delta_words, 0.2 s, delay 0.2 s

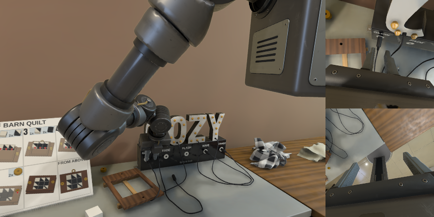R 465 21 652, 0 100 0, 100 0 -4, 110. L -40 348 777, -17 86 47, 94 0 33, 24. Camera 432, 0 19 98, 100 -2 0

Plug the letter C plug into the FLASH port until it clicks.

R right 0 L right 64 down 12 near 39 cw 4 open 14
